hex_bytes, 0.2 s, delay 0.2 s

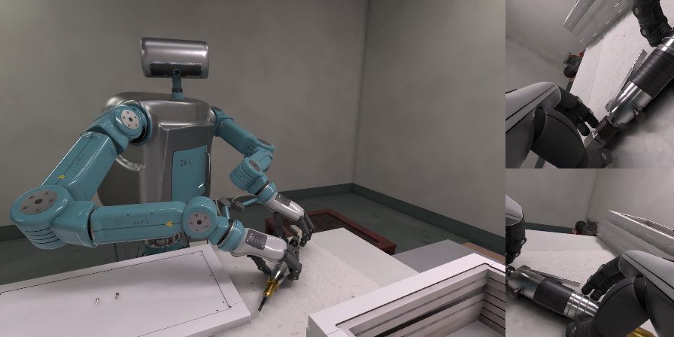R 59 352 539, 31 88 36, 91 -17 -37, 41, tips 16 18 125, 22 74 126, 5 74 125. L 113 351 679, 20 97 13, -92 14 37, 31, tips 17 -24 124, 22 -70 125, 4 -70 125. Camera 374, 0 22 98, 100 0 0

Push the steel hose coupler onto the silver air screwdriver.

8098047E98008008007DD7FF80580C8008008008008008007FD7FE7E780080080098C800800800800800800800800800
